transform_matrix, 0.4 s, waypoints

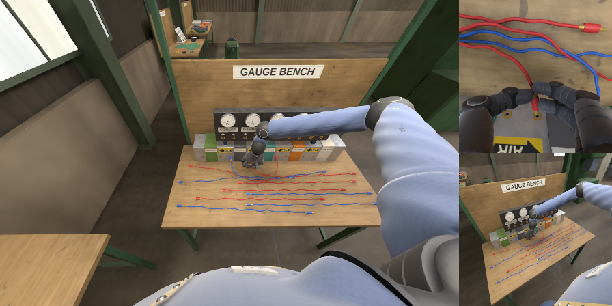R 755 -253 65, 27 -2 -96, 10 100 1, 1, tips 0 -14 159, 15 4 160, -15 15 161. Base. Camera 137 -19 884, 67 -9 -74, -14 -99 0
matrix: -0.958 0.096 0.271 0.755 0.094 0.995 -0.018 -0.253 -0.272 0.008 -0.962 0.065; gripper: 0.001; thumb: 0.000 -0.014 0.159; index: 0.015 0.004 0.160; middle: -0.015 0.015 0.161
base: 0.000 0.000 0.000

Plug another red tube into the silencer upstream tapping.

matrix: -0.951 0.137 0.278 0.776 0.134 0.990 -0.030 -0.248 -0.279 0.008 -0.960 0.040; gripper: 0.000; thumb: 0.000 -0.003 0.153; index: 0.015 -0.005 0.155; middle: -0.015 0.004 0.156
